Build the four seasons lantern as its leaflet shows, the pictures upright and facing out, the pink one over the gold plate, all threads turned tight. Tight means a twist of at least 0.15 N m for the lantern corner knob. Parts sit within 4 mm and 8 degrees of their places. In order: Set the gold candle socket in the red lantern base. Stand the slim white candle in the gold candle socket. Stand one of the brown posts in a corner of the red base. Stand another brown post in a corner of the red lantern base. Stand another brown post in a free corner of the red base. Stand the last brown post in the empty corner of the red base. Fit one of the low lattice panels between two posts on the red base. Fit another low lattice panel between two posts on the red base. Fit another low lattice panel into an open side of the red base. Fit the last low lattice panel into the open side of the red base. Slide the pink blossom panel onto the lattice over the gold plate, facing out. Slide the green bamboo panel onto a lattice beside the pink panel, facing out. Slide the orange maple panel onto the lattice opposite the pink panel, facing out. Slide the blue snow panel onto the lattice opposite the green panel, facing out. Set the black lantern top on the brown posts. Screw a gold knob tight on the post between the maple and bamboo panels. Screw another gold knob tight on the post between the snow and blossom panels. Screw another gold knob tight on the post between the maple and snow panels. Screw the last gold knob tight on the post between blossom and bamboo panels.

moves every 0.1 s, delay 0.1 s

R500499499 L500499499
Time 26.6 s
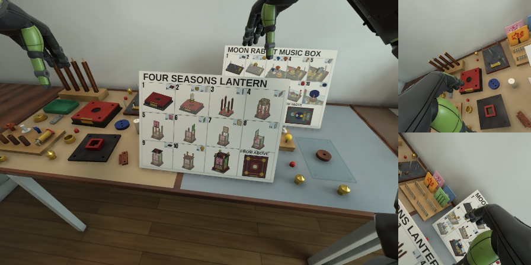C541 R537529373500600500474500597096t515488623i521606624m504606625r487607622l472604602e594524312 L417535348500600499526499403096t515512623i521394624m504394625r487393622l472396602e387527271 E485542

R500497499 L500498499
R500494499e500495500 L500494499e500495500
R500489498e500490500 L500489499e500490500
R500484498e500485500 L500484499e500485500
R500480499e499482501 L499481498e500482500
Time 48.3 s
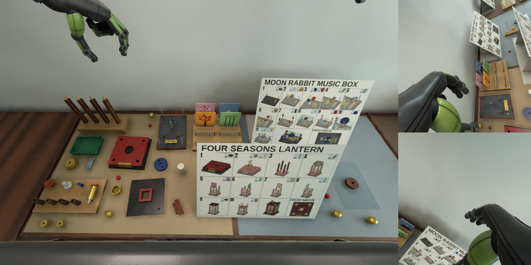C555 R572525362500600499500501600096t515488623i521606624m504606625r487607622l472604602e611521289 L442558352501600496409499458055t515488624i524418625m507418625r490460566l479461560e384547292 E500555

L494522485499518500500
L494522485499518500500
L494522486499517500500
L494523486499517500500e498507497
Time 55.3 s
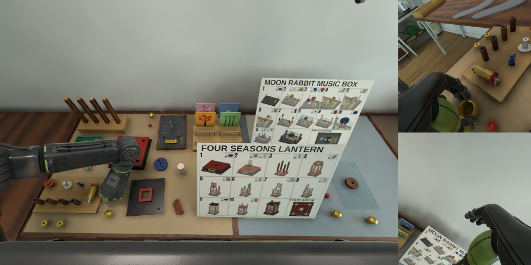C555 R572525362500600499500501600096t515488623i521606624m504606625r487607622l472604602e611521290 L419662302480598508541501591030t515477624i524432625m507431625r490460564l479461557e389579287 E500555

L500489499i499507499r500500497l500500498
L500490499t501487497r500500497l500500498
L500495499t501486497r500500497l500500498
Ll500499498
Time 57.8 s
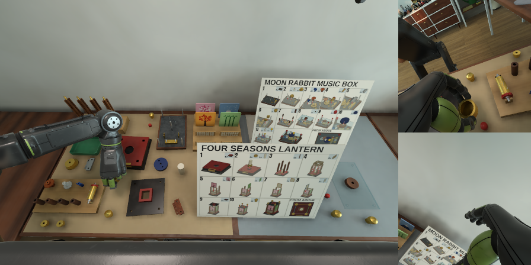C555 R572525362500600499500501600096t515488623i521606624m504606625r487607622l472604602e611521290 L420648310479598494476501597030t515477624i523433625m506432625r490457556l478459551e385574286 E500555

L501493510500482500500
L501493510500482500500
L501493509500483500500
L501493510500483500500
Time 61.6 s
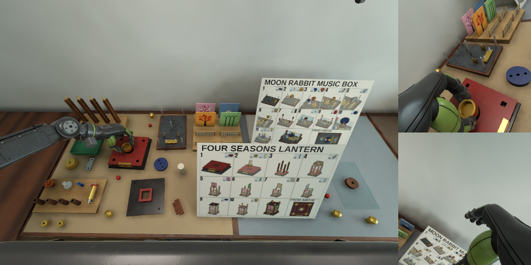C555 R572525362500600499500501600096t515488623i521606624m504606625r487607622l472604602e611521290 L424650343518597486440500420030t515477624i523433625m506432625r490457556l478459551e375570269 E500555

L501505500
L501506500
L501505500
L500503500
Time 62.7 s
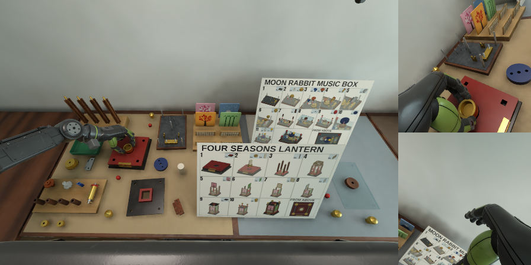C555 R572525362500600499500501600096t515488623i521606624m504606625r487607622l472604602e611521290 L424653344518597486440500420030t515477624i523433625m506432625r490457556l478459551e376572270 E500555

L501507499
hold
L501501499500499500500
Lt500486497i499507498m500506498
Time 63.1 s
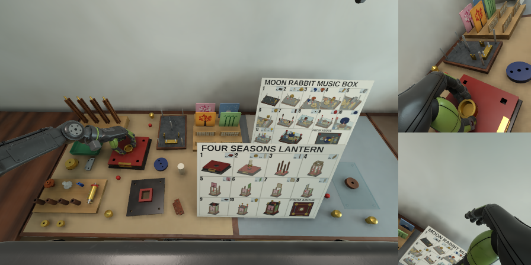C555 R572525362500600499500501600096t515488623i521606624m504606625r487607622l472604602e611521290 L424655344518597486440500420030t515477624i523433625m506432625r490457556l478459551e376574271 E500555

L500500499
Lt500489498i499505499m500505499
Lt500496500i500502500m500502500
Lt500501500i500499500m500499500
Lt500503500i500497500m500497500
Lt500505500i500495500m500495500
Lt500510500i500487500m500487500r500502504l500500503
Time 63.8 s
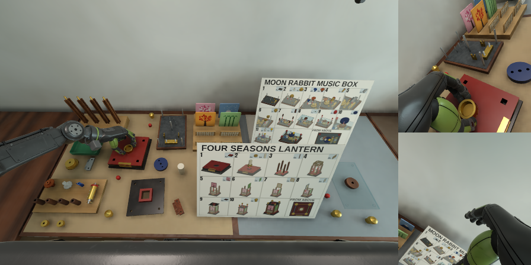C555 R572525363500600499500501600096t515488623i521606624m504606625r487607622l472604602e611521290 L424656344518597487440500420034t515480625i523431625m506430625r490457556l478459551e376574271 E500555

Lt500507500i500490500m500486501r500501503l500501503
Lm500487501r500502506l501502506
Lm500491501r500500504l500501504
Lr500500504l500500503
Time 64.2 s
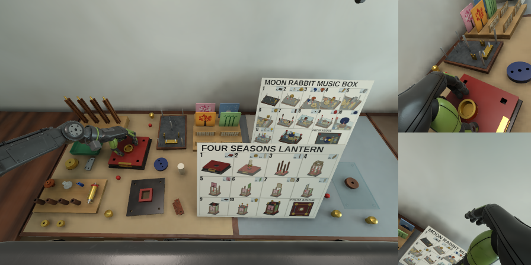C555 R572525363500600499500501600096t515488623i521606624m504606625r487607622l472604602e611521290 L424655344518597487440500420054t515487625i523420626m506418625r490459561l478460556e376574271 E500555

Lt500499500r500500502l500500502
L501499499t500499500m500498501r500500502
Lm499499501
Lm499501501r500500502l501500501
Lm500502500r500501501
Lm500502500r500501501
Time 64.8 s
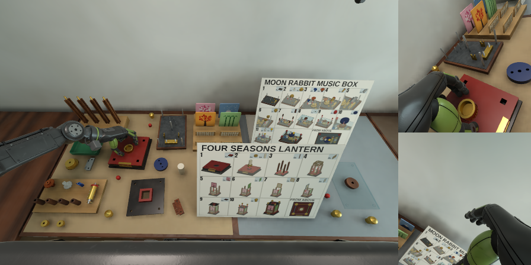C555 R572525363500600499500501600096t515488623i521606624m504606625r487607622l472604602e611521290 L424655344518597487440500420054t515487625i523420626m506416625r490460566l479460559e376573271 E500555

Lm500503500
Lm500503500
L500497499m500504500
L500493498t500497500i500503500m500505500
L502481498501499501500i500502500m500501500
L506469497502498502500t500492499i500504499m500502499r500500499l500500499e492480497
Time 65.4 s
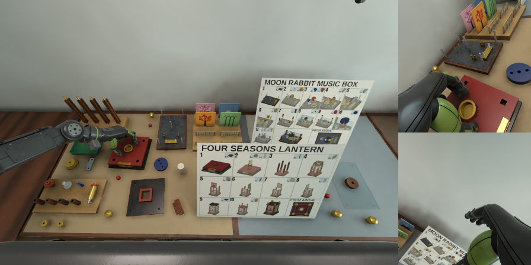C555 R572525362500600499500501600096t515488623i521606624m504606625r487607622l472604602e611521289 L424652343518597487441500419049t515485625i523422626m506421626r490460566l479460559e375571270 E500555

L514461494502497503500t500497500i500502500m500502500r499500500l500501500
L524460490502496503500t501493499i500504500m500506499r500500498l500500499
L535466485502496504500t500503500i500499500m500501500r500500501l500500501
L543474482502496504500
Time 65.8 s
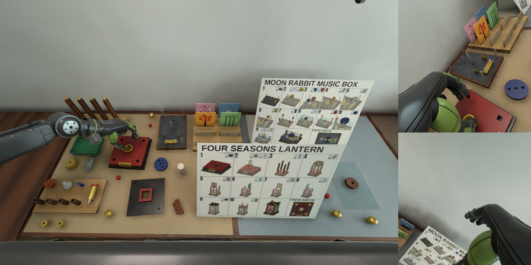C555 R572525362500600499500501600096t515488623i521606624m504606625r487607622l472604602e611521290 L433637340513599491445500416039t515479624i523425625m506425625r490460565l478461559e372563268 E500555

L548484480502496504500r500500501
L549491480502495503500
L549497480502495503500
L550499480502496504500
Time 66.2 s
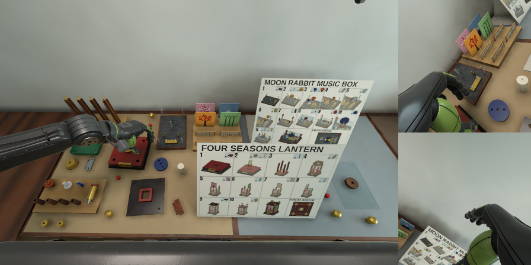C555 R572525363500600499500501600096t515488623i521606624m504606625r487607622l472604602e611521290 L451633333509599494450500413046t515484624i523423625m506423625r490460566l478461560e374565271 E500555

L550502480502496504500
L548504480502495503500e530530528
L541508482502496503500e531528524
L535511485502497503500e531527520
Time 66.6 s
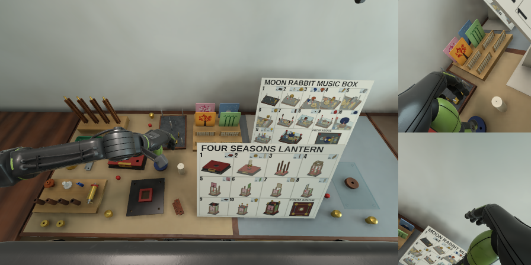C555 R572525363500600499500501600096t515488623i521606624m504606625r487607622l472604602e610521290 L473635324503600498456500410046t515484624i523423625m506423625r490460566l478461560e387580284 E500555

L524516489501497503500e525523512
L515518493501498502500
L507511496
hold
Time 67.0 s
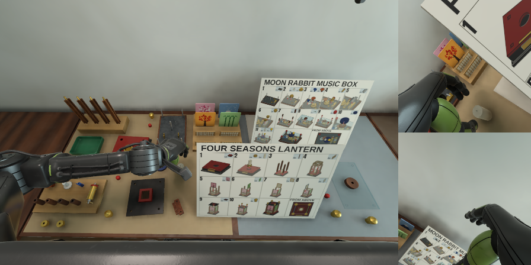C555 R572525362500600499500501600096t515488623i521606624m504606625r487607622l472604602e610521290 L481641321500600500459500409046t515484624i523423625m506423625r490460566l478461560e394587287 E500555

hold
L499499499
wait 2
L499508500
L498516501500500501500
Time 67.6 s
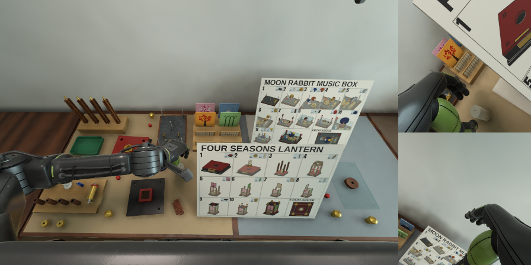C555 R572525362500600499500501600096t515488623i521606624m504606625r487607622l472604602e610521290 L481642321500600500459500409046t515484624i523423625m506423625r490460566l478461560e395589286 E500555

L498520500
L499519500
L500519500
L500517499
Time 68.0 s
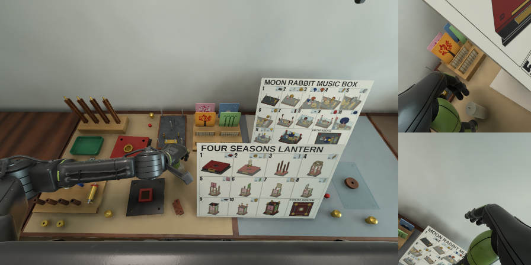C555 R572525363500600499500501600096t515488623i521606624m504606625r487607622l472604602e610521290 L480650322499600500459499409046t515484624i523423625m506423625r490460566l478461560e396592284 E500555

L500510499
L499503499
hold
L499499499t500495500i500504500m500504500
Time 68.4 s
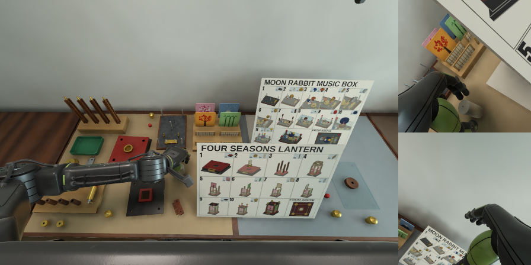C555 R572525362500600499500501600096t515488623i521606624m504606625r487607622l472604602e610521290 L480654322499600500459499409046t515484624i523423625m506423625r490460566l478461560e397593284 E500555

hold
Lt500495500i500504500m500504500
Lt500496500i500504500m500504500
Lt500497500i500504500m500504500
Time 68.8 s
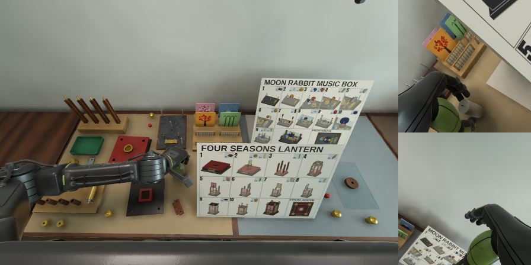C555 R572525363500600499500501600096t515488623i521606624m504606625r487607622l472604602e610521290 L480654322499600500459499409036t515479624i523427625m506427625r490460566l478461560e397593284 E500555

Lt500497500i500504500m500504500
Lt500497500i500504500m500504500
Lt500497500i500504500m500504500
Lt500496500i500504500m500504500
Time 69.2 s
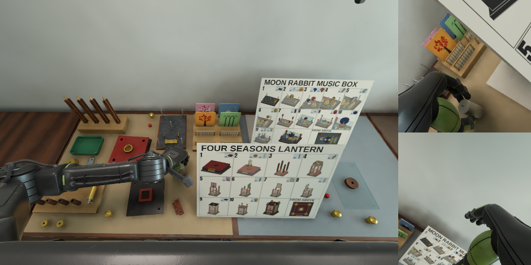C555 R572525363500600499500501600096t515488623i521606624m504606625r487607622l472604602e610521290 L480654322499600500459499409026t515474624i523433625m506433625r490460566l478461560e397593284 E500555

Lt500496500i500504500m500504500
Lt500496500i500504500m500504500
Lt500501500i500504500m501500500
Lt500497500i500501500m500501500
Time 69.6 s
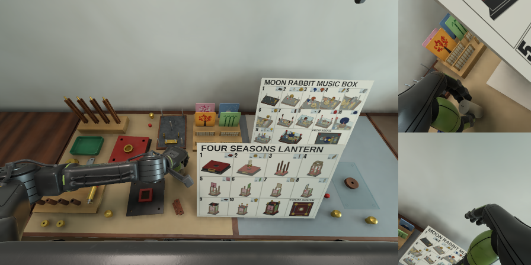C555 R572525363500600499500501600096t515488623i521606624m504606625r487607622l472604602e610521290 L481654322499600500459499409021t515473625i524437625m506436625r490460566l478461560e397593284 E500555

Lt500492498i500501499m500503499r500500497l501500498
L499498499t501492498m500502499
L499493499i500503499m500503499r500500497l501500497
L500489499t500495499m500504499r500500497e499494505
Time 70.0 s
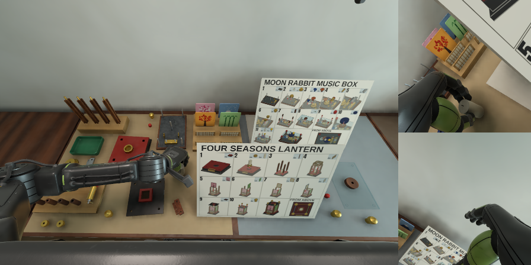C555 R572525363500600499500501600096t515488623i521606624m504606625r487607622l472604602e610521290 L480653322499600500459499409020t516471624i524436625m507436625r490460563l479461557e396593284 E500555

L500491499l500500498
Lr500499498l500499498
Lt500494499r500499498
Li499503500l500499498
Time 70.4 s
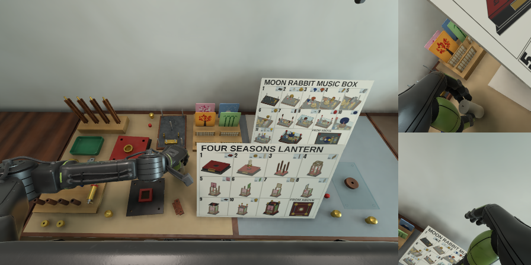C555 R572525363500600499500501600096t515488623i521606624m504606625r487607622l472604602e610521290 L480651322499600500459499409020t515472624i524437625m507436625r490459561l479460555e396591285 E500555

L499497499r500499498
L497484500500499500500t500493498
L492470503500497500500i499503499
L483462506500496500500
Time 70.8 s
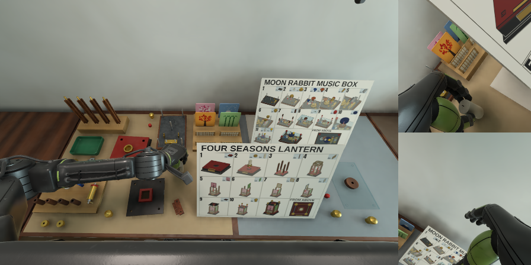C555 R572525362500600499500501600096t515488623i521606624m504606625r487607622l472604602e610521290 L479645322499600500460499408020t515471624i524437626m507436626r490458559l479459553e395589285 E500555

L472460510500496500500
L462466513500496500500l500500499
L455473515500496500500t501492499r500499499e470465485
L452480517500496500500i500504499
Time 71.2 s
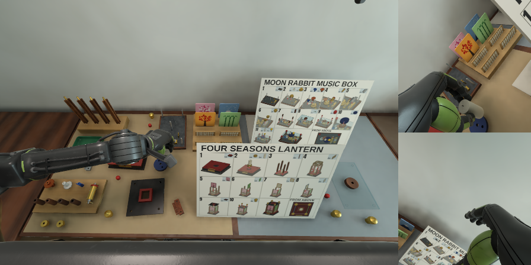C555 R572525362500600499500501600096t515488623i521606624m504606625r487607622l472604602e611521290 L464631328499600500466499406020t515471624i523437625m507436626r490458558l478459553e383576281 E500555

L450485518500496500500m500504498
L449490518500496500500
L449493519500496501500
L450499518500496501500
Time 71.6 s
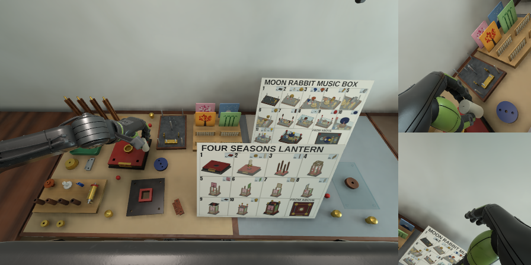C555 R572525362500600499500501600096t515488623i521606624m504606625r487607622l472604602e611521290 L443626336499600499472499404020t516471625i524437625m507436625r490458558l478459552e374565270 E500555

L453506517500496500500
L460515514500497500500
L470522510500497500500
L482526506500497500500
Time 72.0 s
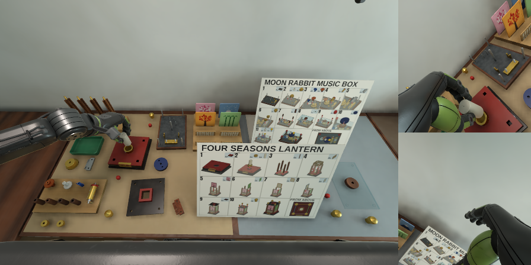C555 R572525363500600499500501600096t515488623i521606624m504606625r487607622l472604602e611521290 L426632342499600499477499403020t516471625i524437625m507436625r490458558l478459552e371563265 E500555

L492523502
L498514500500499501500
hold
hold
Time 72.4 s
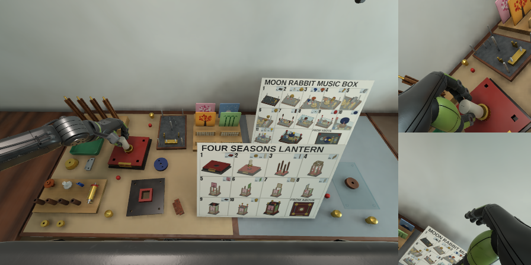C555 R572525363500600499500501600096t515488623i521606624m504606625r487607622l472604602e611521290 L423639343498600498478498402020t516471625i524437625m507436625r490458558l478459552e372565265 E500555

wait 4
L501498499
hold
hold
hold
L500501500
L501504500
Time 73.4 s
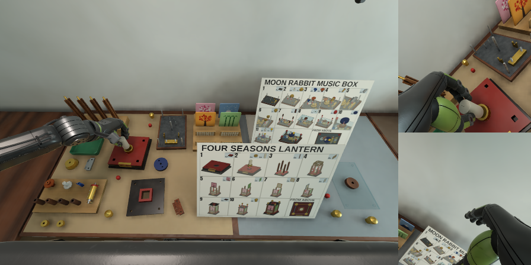C555 R572525363500600499500501600096t515488623i521606624m504606625r487607622l472604602e611521290 L423639343498600499479498402020t516471625i524437625m507436625r490458558l478459552e372565265 E500555

L501506500
L501506500
hold
hold
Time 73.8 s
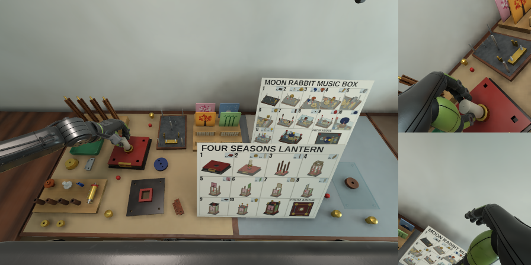C555 R572525363500600499500501600096t515488623i521606624m504606625r487607622l472604602e611521290 L424641344498600499478498402020t516471625i524437625m507436625r490458558l478459552e372567266 E500555

L500499499
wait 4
L501501498
L501505498
L500508499
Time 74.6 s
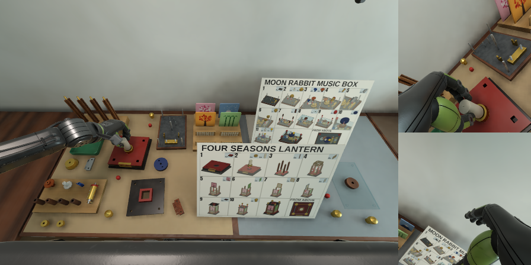C555 R572525363500600499500501600096t515488623i521606624m504606625r487607622l472604602e611521290 L424642344498600499478498402020t516471625i524437625m507436625r490458558l478459552e372567266 E500555

L500505499t501492498i499504499m500503500
hold
hold
hold
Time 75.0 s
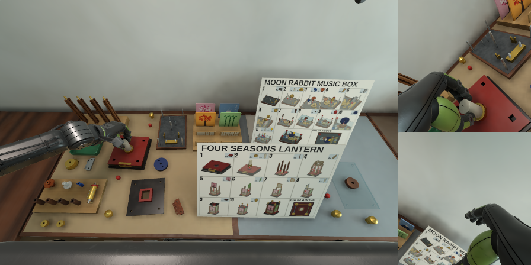C555 R572525363500600499500501600096t515488623i521606624m504606625r487607622l472604602e611521290 L424644343498600499478498402020t516471625i524436626m507436626r490458558l478459552e373568266 E500555

L500495499
L500491499
L500488500
L501489499
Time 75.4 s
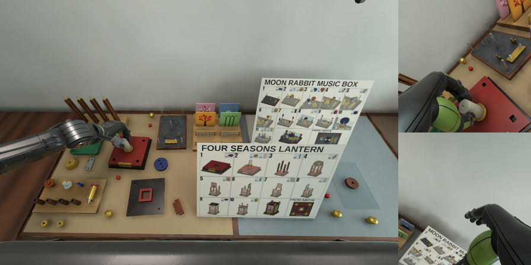C555 R572525362500600499500501600096t515488623i521606624m504606625r487607622l472604602e611521290 L424642344498600499479498402020t516471625i524436626m507436626r490458558l478459552e372567266 E500555

L500493499
L500497499e500497502
Le500497502
hold
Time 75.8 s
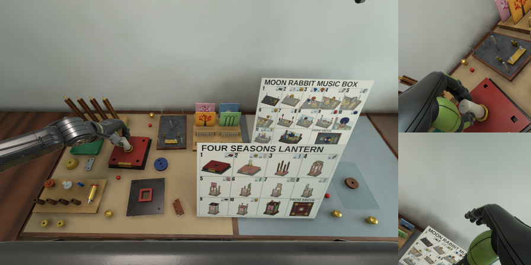C555 R572525363500600499500501600096t515488623i521606624m504606625r487607622l472604602e611521290 L424640344498600499478498402020t516471625i524436626m507436626r490458558l478459552e372566266 E500555

hold
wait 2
L500500499
L500502500
L500503500
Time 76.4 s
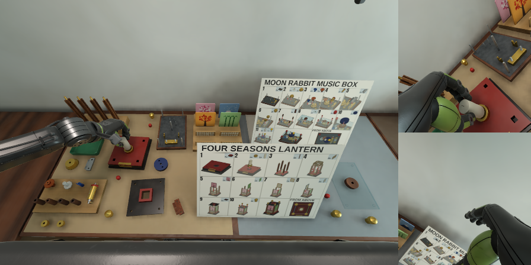C555 R572525363500600499500501600096t515488623i521606624m504606625r487607622l472604602e611521290 L424641344498600499479498402020t516471625i524436626m507436626r490458558l478459552e372566266 E500555

L500502500
L499501499t500493498m499504498
hold
L500499499
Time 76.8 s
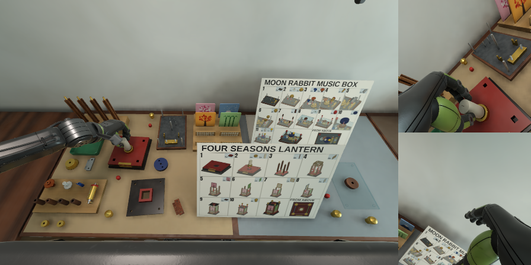C555 R572525363500600499500501600096t515488623i521606624m504606625r487607622l472604602e611521290 L423642344498600499478498402020t516471625i524437626m506436626r490458558l478459552e372566266 E500555

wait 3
L501498500
hold
L501498499
hold
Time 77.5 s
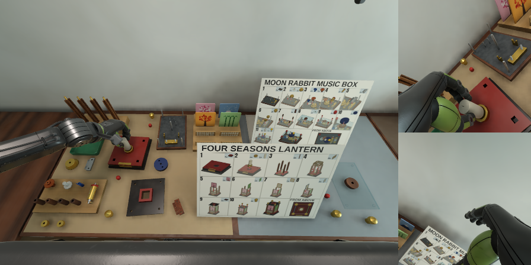C555 R572525363500600499500501600096t515488623i521606624m504606625r487607622l472604602e611521290 L424642344498600499478498402020t516471625i524437626m506437625r490458558l478459552e373566267 E500555

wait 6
L500500499
L500501498
L501505498
L501507499
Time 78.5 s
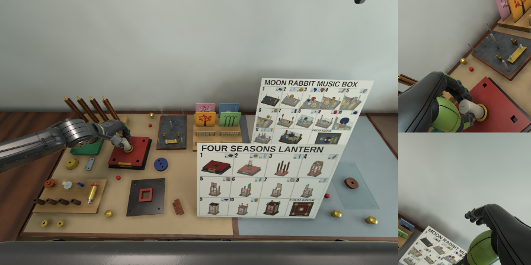C555 R572525363500600499500501600096t515488623i521606624m504606625r487607622l472604602e611521290 L424643344498600499478498402020t516471625i524437626m506437625r490458558l478459552e373567267 E500555

L500505499
L500501499
hold
hold
L501504499
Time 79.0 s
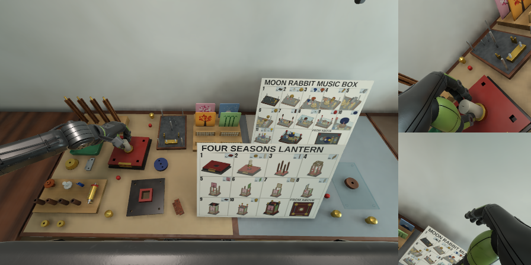C555 R572525362500600499500501600096t515488623i521606624m504606625r487607622l472604602e611521290 L424644344498600499479498402020t516471625i524437626m506437625r490458558l478459552e373568267 E500555

L501507499
L500506499
Lt499492498
hold
